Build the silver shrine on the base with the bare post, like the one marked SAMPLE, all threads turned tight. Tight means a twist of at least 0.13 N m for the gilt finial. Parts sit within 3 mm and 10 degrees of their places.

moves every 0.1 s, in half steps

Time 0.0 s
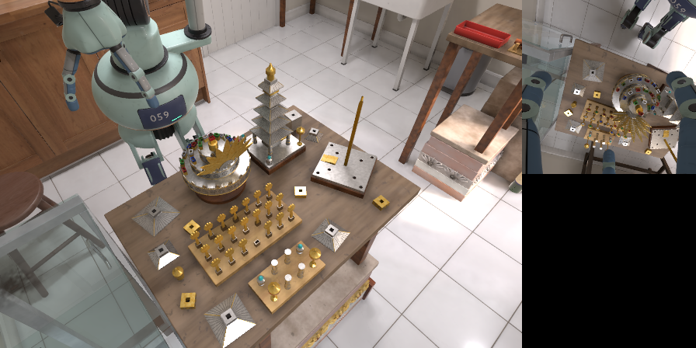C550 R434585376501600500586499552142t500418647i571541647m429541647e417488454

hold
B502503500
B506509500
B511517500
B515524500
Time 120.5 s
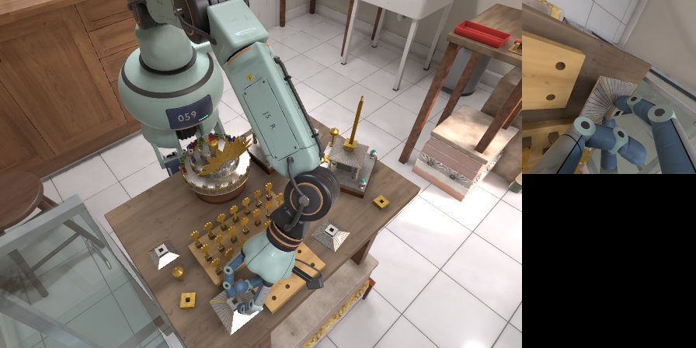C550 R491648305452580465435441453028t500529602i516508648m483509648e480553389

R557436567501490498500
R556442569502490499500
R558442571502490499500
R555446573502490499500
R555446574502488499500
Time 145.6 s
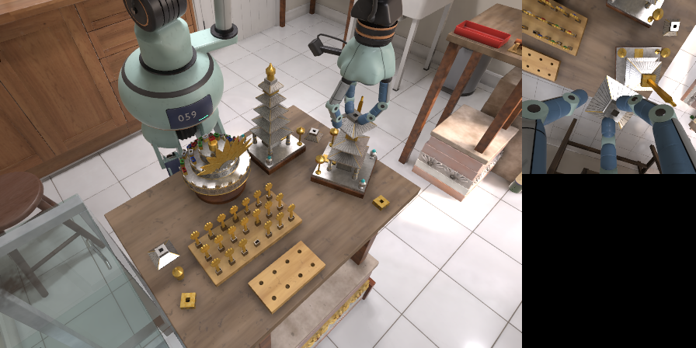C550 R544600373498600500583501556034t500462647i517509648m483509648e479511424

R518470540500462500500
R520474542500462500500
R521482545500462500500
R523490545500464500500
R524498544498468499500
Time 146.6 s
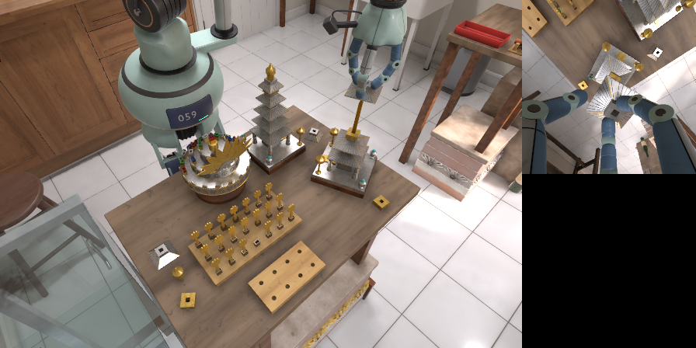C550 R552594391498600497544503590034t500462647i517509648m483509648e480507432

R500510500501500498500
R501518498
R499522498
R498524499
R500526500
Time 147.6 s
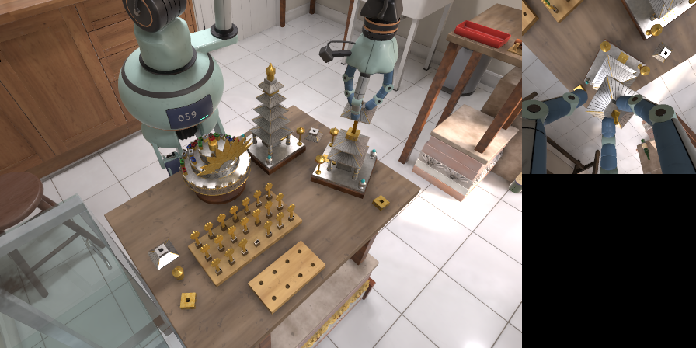C550 R552607390499600498544502590034t500462647i517509648m483509648e483511429

R500562500
R502558501
R500544500
R500528500
R500512500
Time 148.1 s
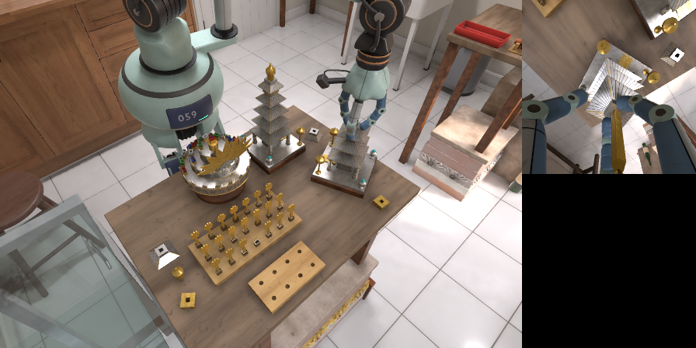C550 R552621390499600498544503590035t500462647i517510648m483509648e487515427

hold
R500502500i492499497m508499497
hold
Rt500490500i504502500m496502500
Rt500488501
Rt500488500i503502499m497502499
Rt500488499i504502499m497502499
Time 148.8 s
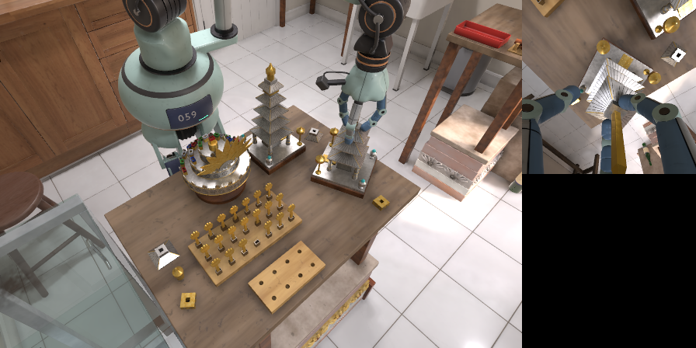C550 R552622390499600498544503590045t500453647i520511648m481510647e487515427

Rt500488499i504503499m496503499
Rt500490499i505503500m495503500
Rt500493500m495503500
Rt500495500
Rt500496500
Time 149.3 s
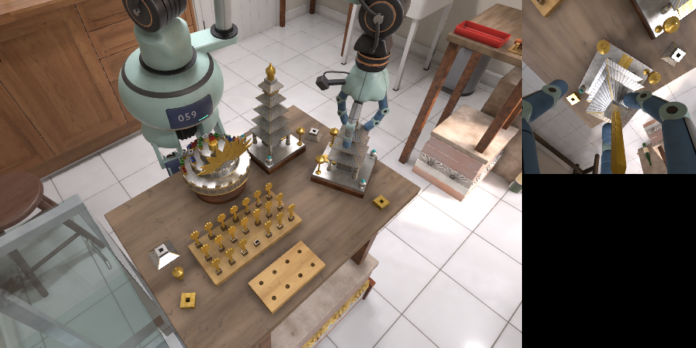C550 R552622390499600498544503590065t500436646i525514647m474514647e487515427

Rt500496500i501501500
Rt500496500
hold
Rt500497500
R500498500
R498486493
R494474484
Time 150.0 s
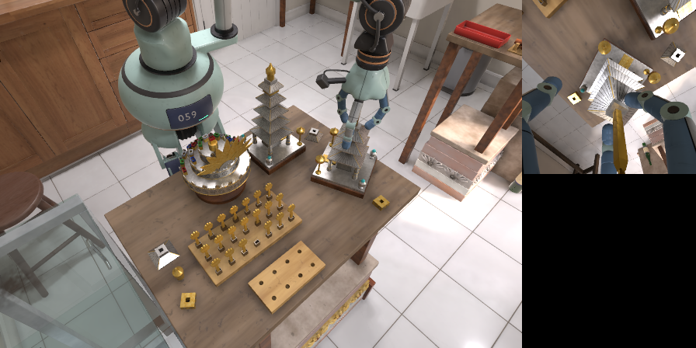C550 R552620389499600498544503590070t500430646i526515647m474515647e487515427

R492478461502504501500
R494494438502510501500
R506520423502518501500
R520538416502524501500
R533552422502526501500
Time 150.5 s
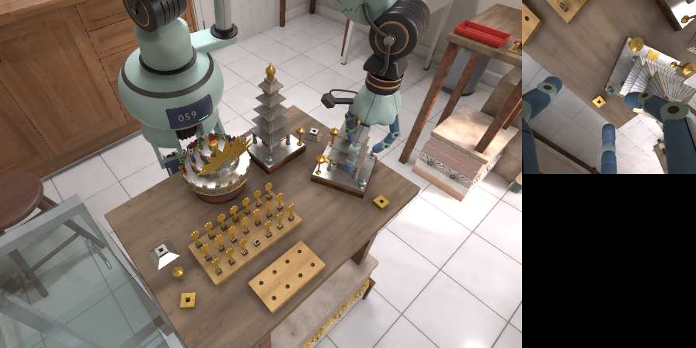C550 R554624371498600500557501582070t500430646i526515647m474515647e489523418

R543560433500528500500
R548570451498530499500
R551580470498532499500
R548586490496532499500
R538586504494528498500
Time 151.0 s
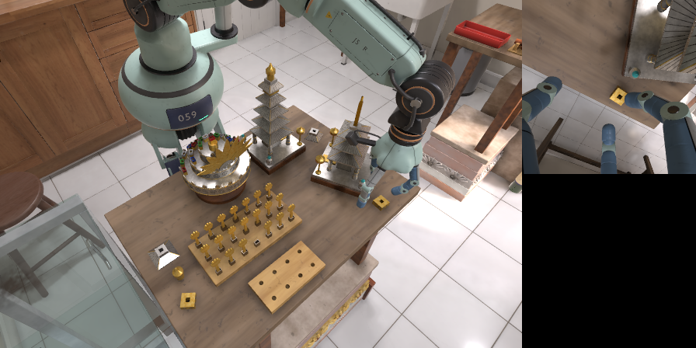C550 R565642362498600500576501565070t500430646i526515647m474515647e501549410

R525574509494518498500
R511554505496508499500
R503530503
R502510501501502498500
hold
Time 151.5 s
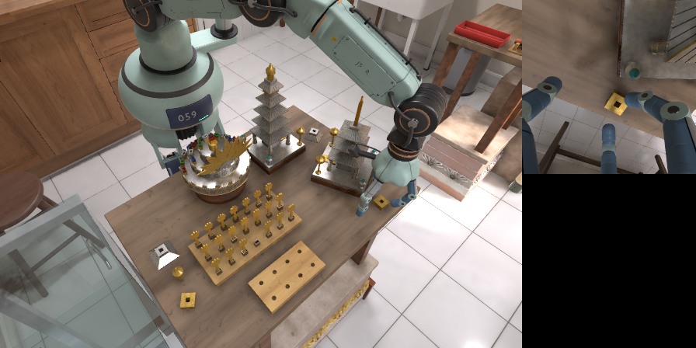C550 R569654363498600498582502557070t500430646i526515647m474515647e504558410

R500498500500500500500
hold
R499502502
R498514501
R498524501499500502500
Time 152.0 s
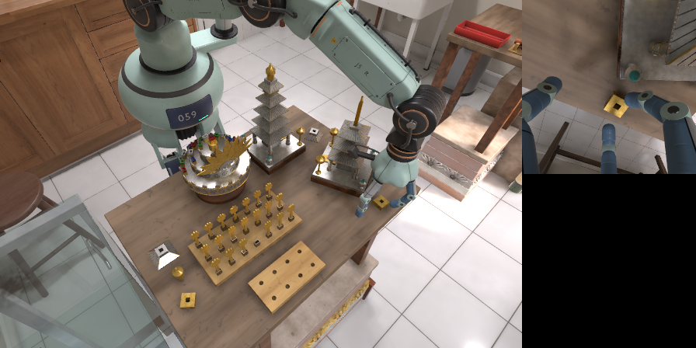C550 R568656363498600498582503557070t500430646i526515647m474515647e504558410

R498528501
R500524500
R500514500
hold
R500500500
hold
Ri495497500m504498501
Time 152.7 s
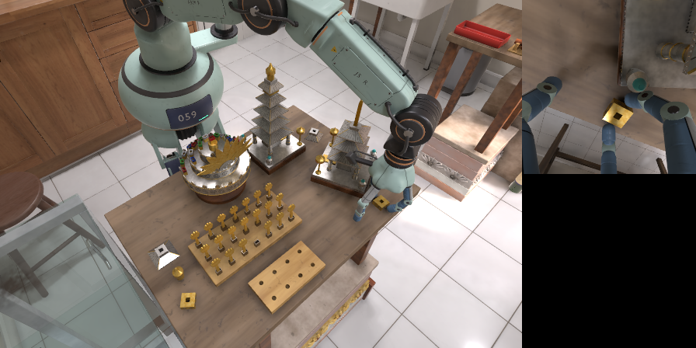C550 R568660363497600498582503557070t500430646i526515647m474515647e505562409

Ri496497501
Ri496497501m505498501
Ri495497500m506497500
Ri494497499m506496499
Rm506497499
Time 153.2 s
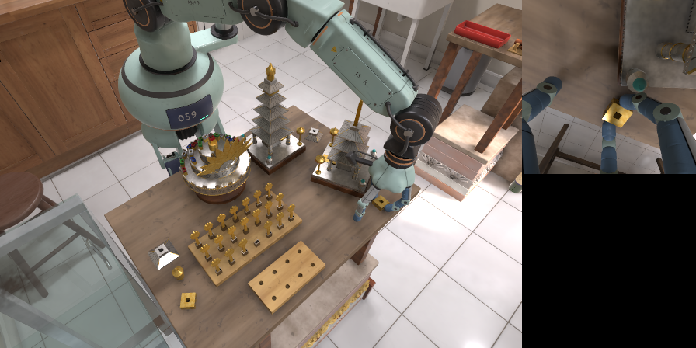C550 R568660363497600498582503557062t500430646i521511648m479511648e505562409

Ri492497498m508496498
Ri491497497m509497497
Ri490498497m511498496
Ri488499496m512499496
Ri488500496m513501496
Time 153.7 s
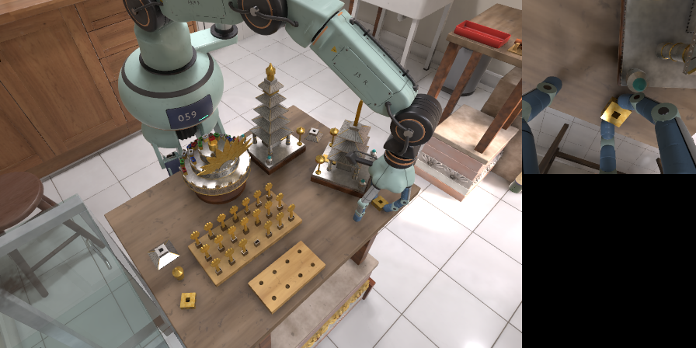C550 R568660363497600498582503557059t500430646i520510648m481509648e505562409

Ri487501496
hold
R500496500
R500478500
R499456502500502500500
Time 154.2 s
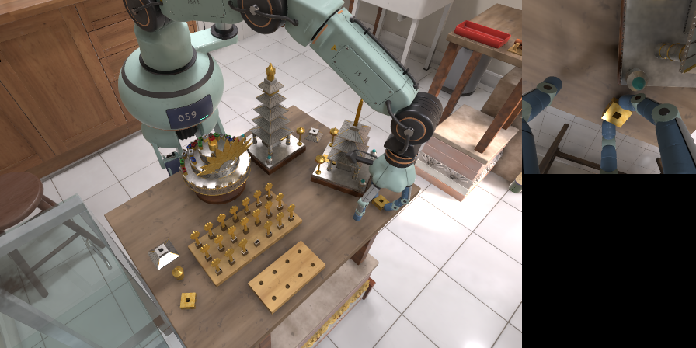C550 R568658363497600498582503557060t500430646i520511648m481511648e505560409

R494430507502512499500
R487410511504524499500
R482402514504532499500
R479404517504534499500
R480408522504536499500
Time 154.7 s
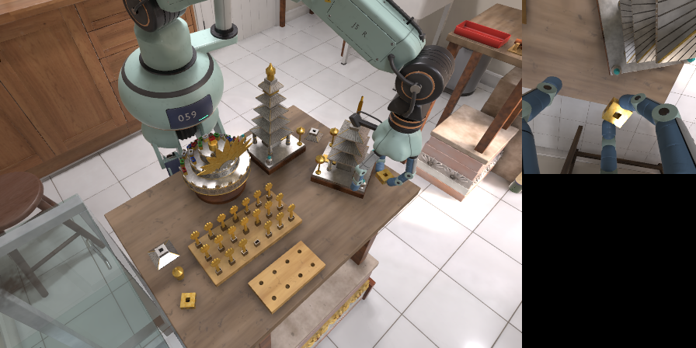C550 R565635366499600501593501538060t500430646i520511648m481511648e499542412

R481414526504538501500
R482418530503538503500
R485424533501538502500
R486426536499538502500
R486430538499536502500
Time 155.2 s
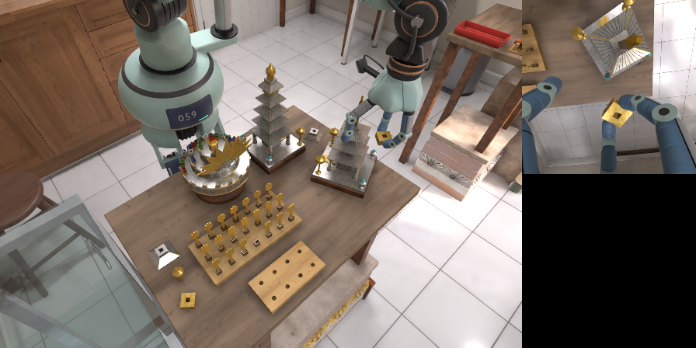C550 R560613375499600503600501502060t500430646i520511648m481511648e492525419

R483436541499536502500
R479442546499538502500
R476448552499538502500
R473460555499536504500
R474478551499532504500
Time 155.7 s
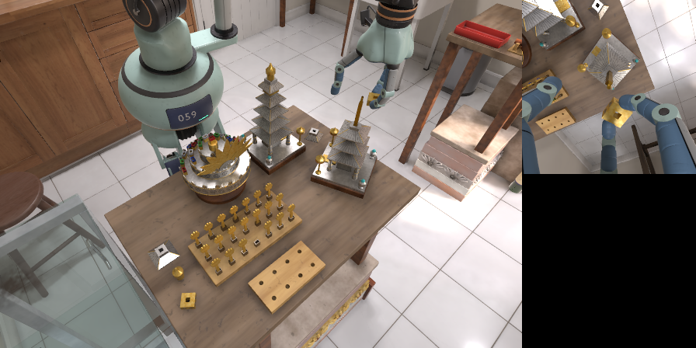C550 R554598388498600502595503468060t500430646i520511648m481511648e483511428

R477494541499526502500
R486500523499514502500
hold
hold
hold
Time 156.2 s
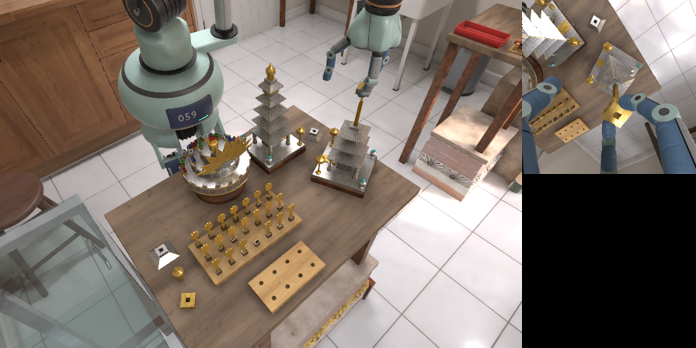C550 R550597394497600502590504456060t500430646i520511648m481511648e480507432

R501510498502496501500
R501518498502494501500
R501524498502496501500
R500526500
R500526500
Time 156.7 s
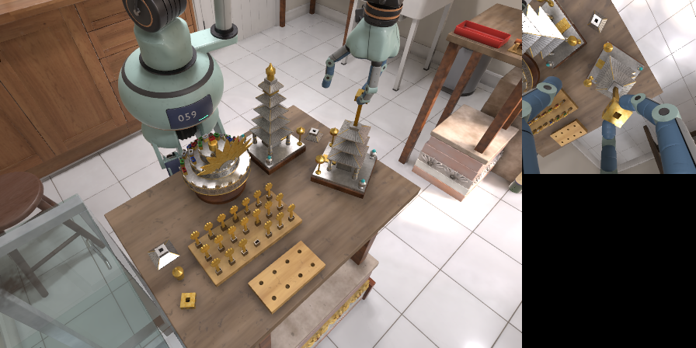C550 R550601393496600503591505459060t500430646i520511648m481511648e481509430

R500526500
R500534500
R500546500
R500554500
R500554500
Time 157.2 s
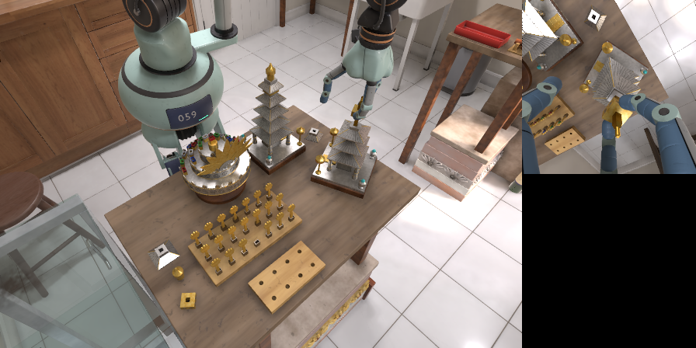C550 R550613393496600503591505459060t500430646i520511648m481511648e484512428

R500544500
R500530500
R500514500
hold
hold
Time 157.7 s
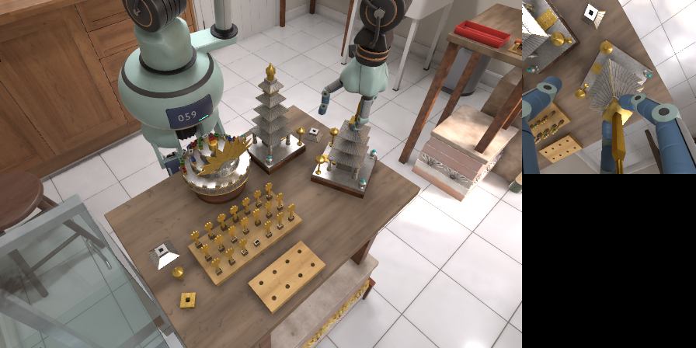C550 R551620393497600503591504459060t500430646i520511648m481511648e486514427

Ri505503500m495503499
Rm496502499
Rm496502499
Ri503502500m495503500
Ri501500499m498502500
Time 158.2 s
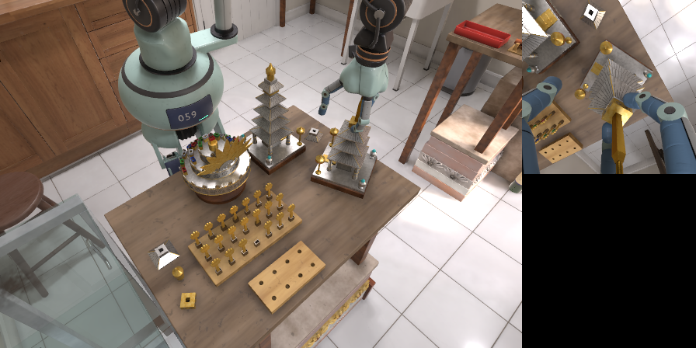C550 R551620393496600503591505459068t500430646i525514648m475514647e486515427

Ri500500499m499501500
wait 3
R496482501
R487464503500502500500
R458464503498512499500
R432472501499522498500
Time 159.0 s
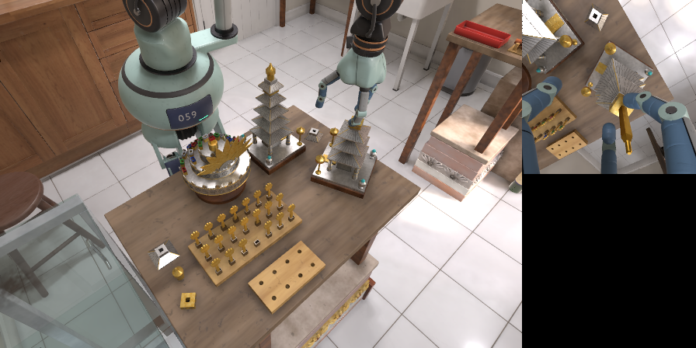C550 R546614394497600503589504455068t500430646i524514647m475514647e482510429

R424482490499530498500
R427490479499536498500
R434496468499538498500
R442500462499538498500
R446502455500538500500
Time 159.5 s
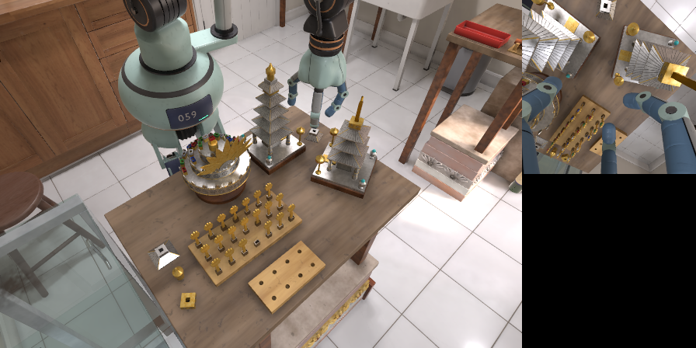C550 R529612388501600502573501431068t500430646i524514647m475514647e469502430

R451504450500538500500
R452508446500538500500
R454508446500538500500
R453508444502538501500
R451510442502538501500
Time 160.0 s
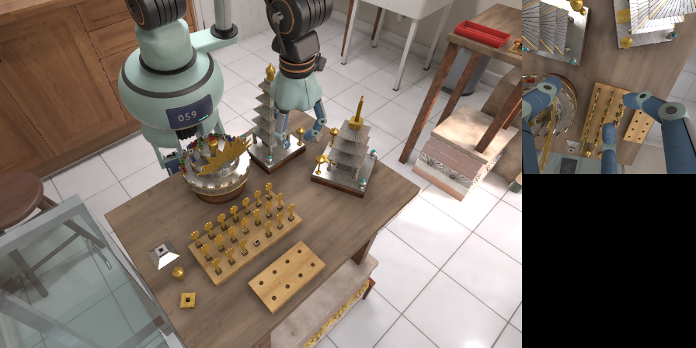C550 R516613374502600502543501410068t500430646i524514647m475514647e465503424

R449512441500538500500
R449512443500538500500
R445514444502538501500
R440514445502538501500
R434516445501538502500
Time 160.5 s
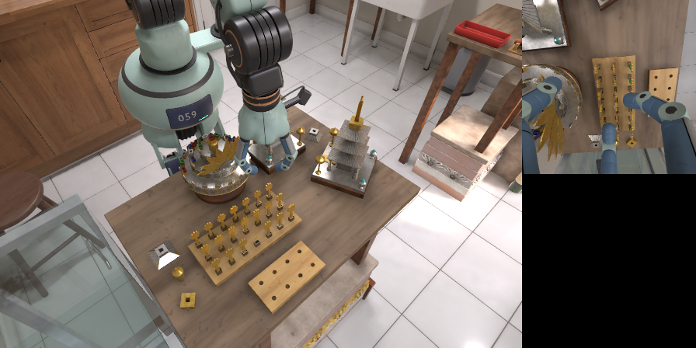C550 R500617357503600504504504400068t500430646i524514647m475514647e461506416

R431518449501536502500
R426522451501538502500
R422524457499538502500
R418528460499538502500
R415532463501538502500
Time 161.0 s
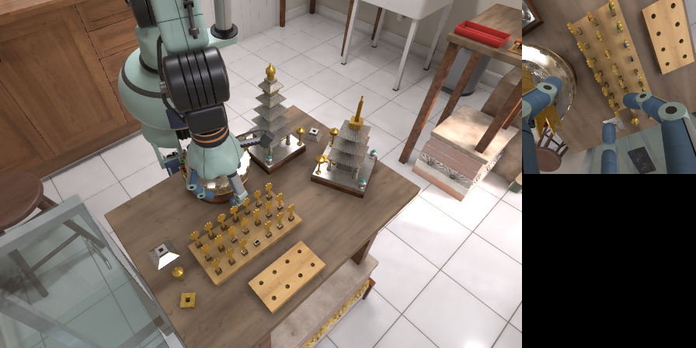C550 R479623344503600504468505405068t500430646i524514647m475514647e454510408

R416536467499536502500
R416542472499536502500
R419550477499538502500
R423560478499538502500
R428570483498538501500
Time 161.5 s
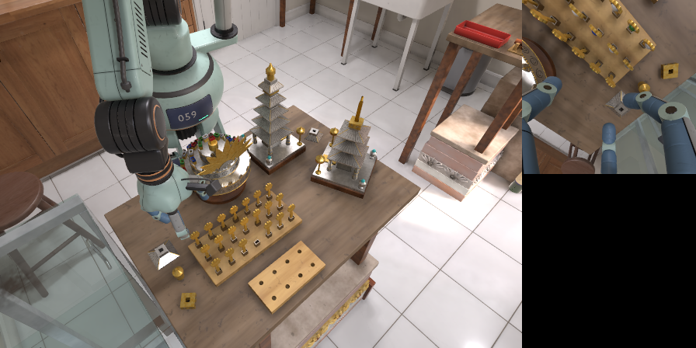C550 R456636336503600504437505422068t500430646i524514647m475514647e446517398

R438574486498536501500
R455568490498526501500
R472556495498516501500
R488530499
R496510499500502500500
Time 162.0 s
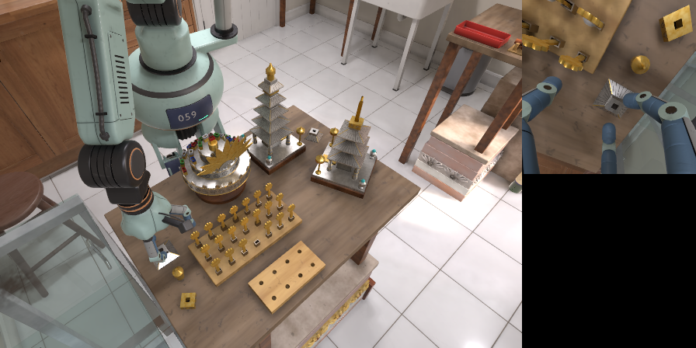C550 R446652333503600502422504438068t500430646i524514647m475514647e442525390

R500500500
hold
R500502500
R499512504
R498520506499502502500
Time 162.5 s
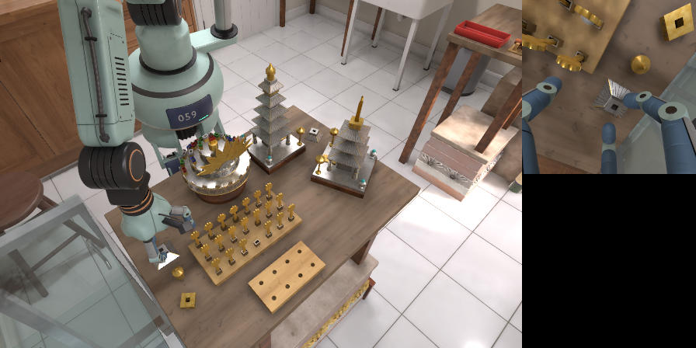C550 R445653333503600502422504438068t500430646i524514647m475514647e442526390

R499524504
R499520502
R500512500
hold
hold
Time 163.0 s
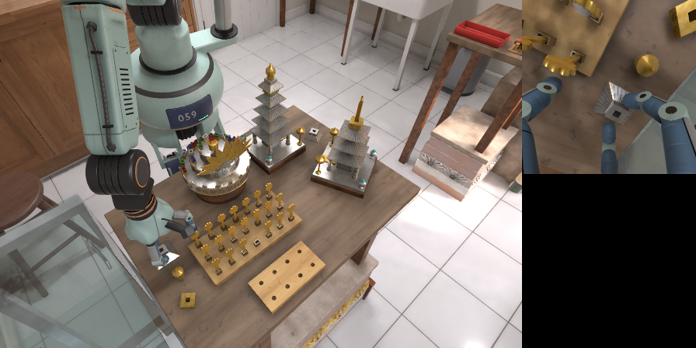C550 R445657334503600502421503438068t500430646i524514647m475514647e442528388

hold
Ri496498501m504498501
hold
hold
Ri496497500m504497500
Ri495497500m505497500
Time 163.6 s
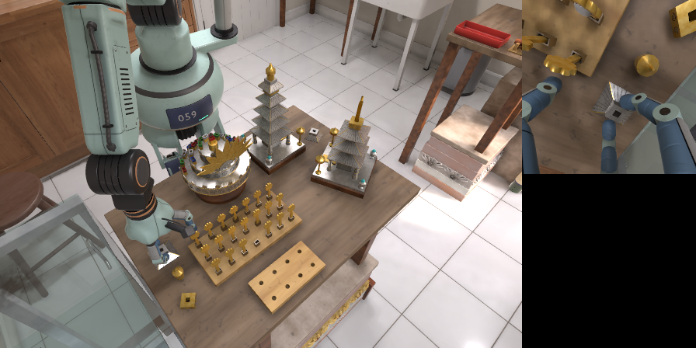C550 R445657334503600502421503438062t500430646i520512648m479512648e442528388

Ri495497499m505497499
Ri495497499m506497499
Ri494497498m506497498
Ri493497498m506497499
Ri492498497m507498498
Ri491499496m509499497
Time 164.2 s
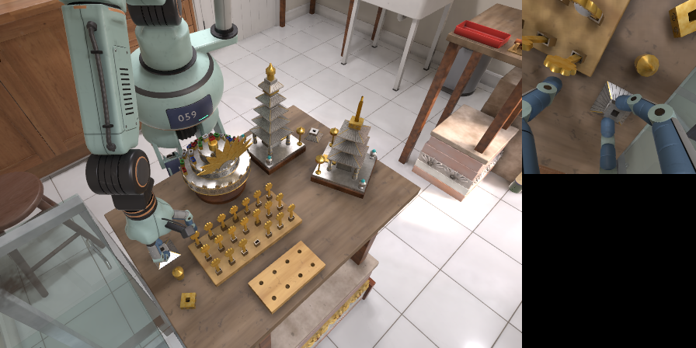C550 R445657334503600502421503438055t500430646i517508648m483508648e442528388

Ri490500496m511500496
R500498500i489501496m511501496
R499480502
R497458505500498500500
R492434516501494498500
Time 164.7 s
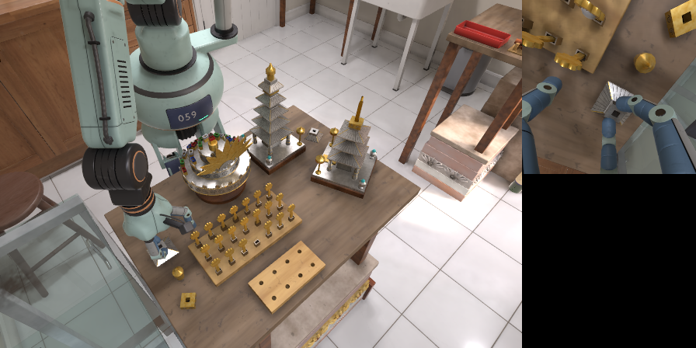C550 R445654334503600502421503438056t500430646i516509647m483510648e442525390

R488418528501488496500
R488410538501486496500
R490408545502484499500
R495406548502482499500
R503408550501484496500
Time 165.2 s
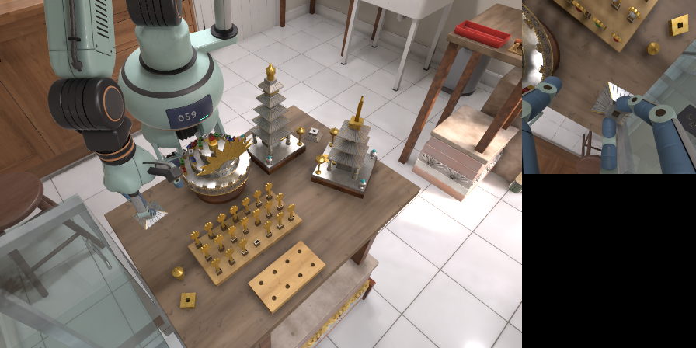C550 R442629345505600502431505428056t500430646i516509647m483510648e440507407

R516412550501484496500
R528412549503484497500
R546420545502488499500
R561426543501488498500
R572438542501490498500
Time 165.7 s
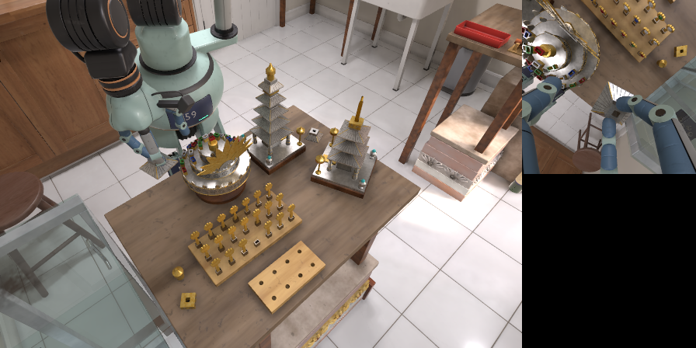C550 R452606358507600503441507419056t500430646i516509647m483510648e441495428

R580448540502492499500
R589456538502492501500
R592464537500494500500
R596472536500494500500
R598478534500494500500
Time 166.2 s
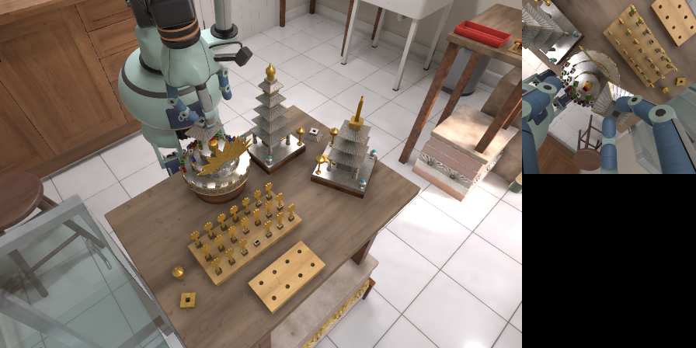C550 R476594369506600504447506415056t500430646i516509647m483510648e445492439

R601484533
R601486533501496498500
R601492533500496500500
R600494530500496500500
R601496531500496500500
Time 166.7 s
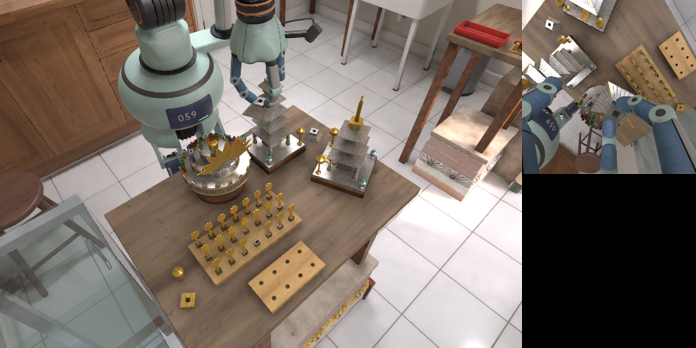C550 R501591378505600503450506414056t500430646i516509647m483510648e451493438

R599500532500496500500
R601502533500496500500
R601502531500496500500
R601502531502496501500
R600504530500496500500
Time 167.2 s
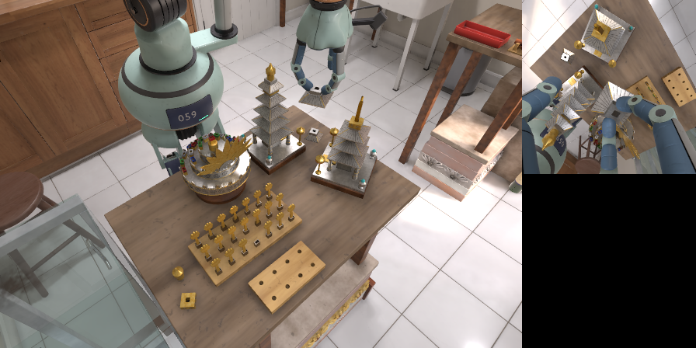C550 R531591388503600504454505411056t500430646i516510647m483510648e464498434

R600506530499496502500
R594508529
R575514522500498500500
R554516516
R527510509
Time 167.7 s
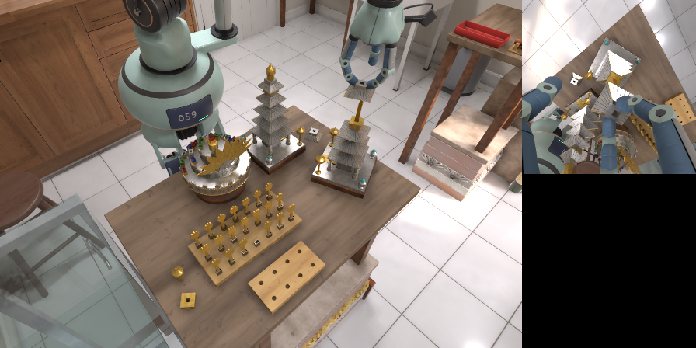C550 R553594395501600504456504410056t500430646i516509647m483510648e479507432

hold
R500498500
hold
R501502498
R501510498499500498500
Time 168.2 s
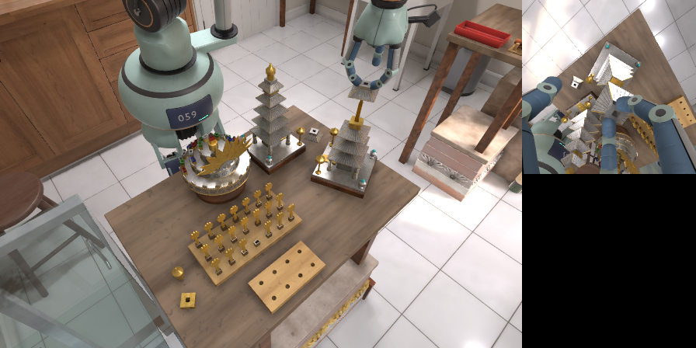C550 R554595395502600503456504410056t500430646i516510647m483510648e480507432

R501520498497502495500
R501524498
R500526500
R500528500
R500532500
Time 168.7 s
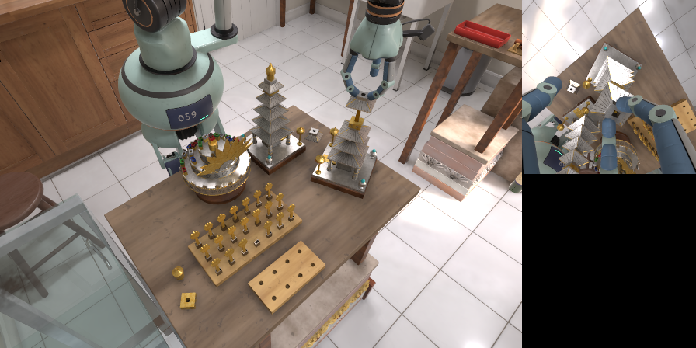C550 R554602395504600502455504411056t500430646i516510647m483510648e480508431

R501546498498500499500
R500556500
R500552500
R500532500
R500514500
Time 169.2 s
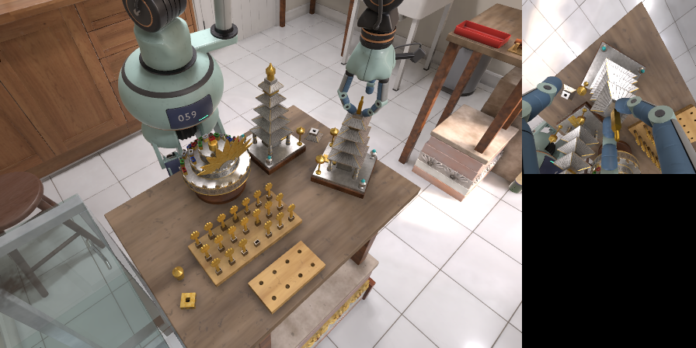C550 R554612394504600501455503411054t500430646i514509647m485510647e484511430

Rm505500498
Ri494500498m505500499
hold
Ri499500499m502500499
Rt500501502i504502500m496502500
Rt500492498i503502499m496502499
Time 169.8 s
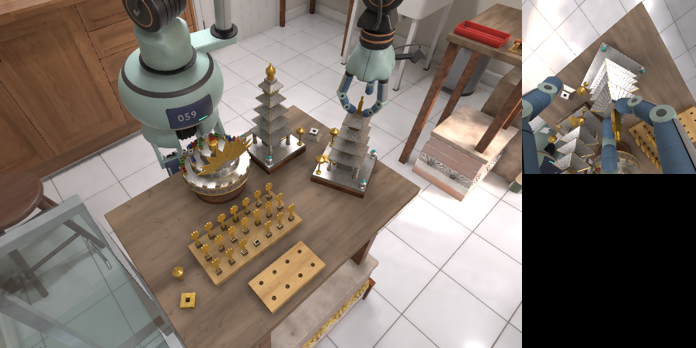C550 R554613394504600501455503411055t500430647i515510646m483510646e484511430

Rt500491497
Rt500490497i503503499m497503499
R500500500t500495499i503503499m497503499
Rt500497500i505503501m495504501
Rt500497500i507503502m494503502
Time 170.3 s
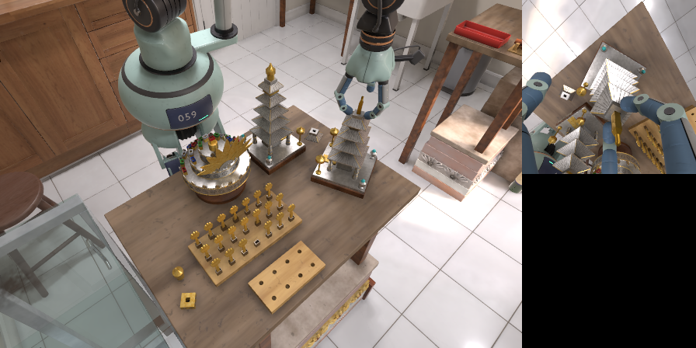C550 R554613394504600501455503411072t500419644i520513645m477514646e484511429

Rt500496499i506502501m496502501
Rt500496499i504501501
Rt500496499m499500500
Rt500496499
Rt500496499i501500500
Rt500495498
R499486498t500495498
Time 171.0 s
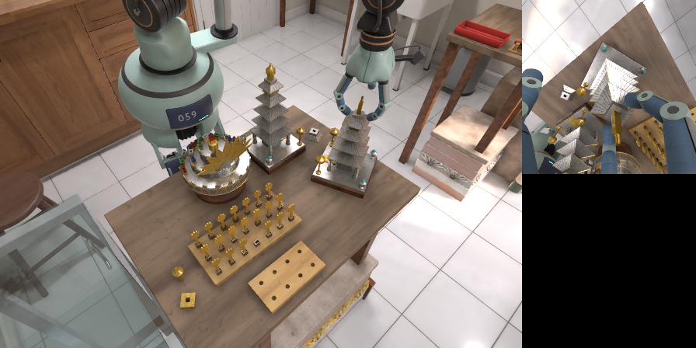C550 R555613394504600501455503411084t500410642i526515647m474515647e484511429

R497464497t500495498
R481456487500504500500t500496498
R460462471501508502500t500496498
R439478455501512502500t500496498
R426496443501514502500
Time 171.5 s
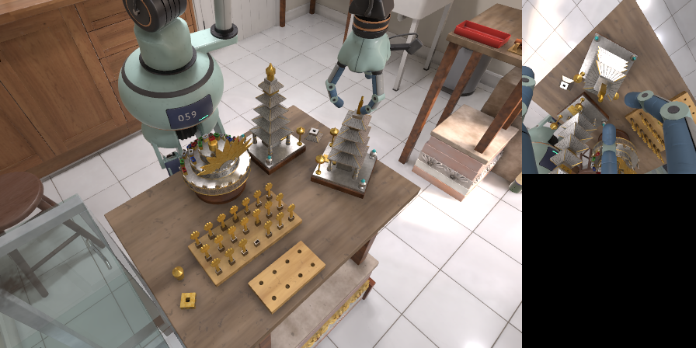C550 R547604388503600502450503413089t500403639i526515647m474515647e477507429

R419508437501516502500t500497498
R418514435499518504500t500496498
R420516433499520504500
R421520431499520504500t500496498
R421522430499520504500t500497498
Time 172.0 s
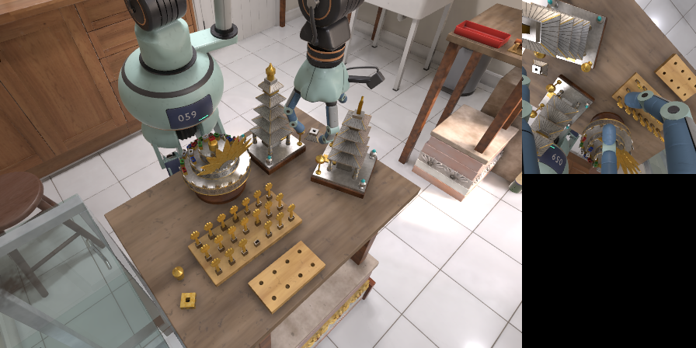C550 R527607372502600502437503422092t500398636i526515647m474515647e469506423

R423524430499520504500
R426524429499522504500t500500499
R426526427499522504500t500501500
R426528427499522504500
R428528427499522504500t500499500
